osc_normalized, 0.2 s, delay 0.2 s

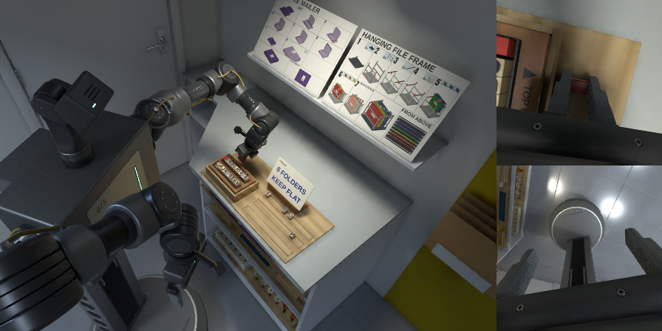R 371 -110 433, 0 0 -100, 0 -100 0, 110. L 238 647 62, -35 21 -91, 53 85 -1, 21. Camera 598 -426 1223, -20 65 -73, 94 33 3

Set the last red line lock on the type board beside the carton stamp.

[0.000, 0.001, 0.000, 0.000, 0.000, 0.000, -1.00, 0.001, 0.001, -0.018, 0.000, 0.000, 0.000, 0.80]
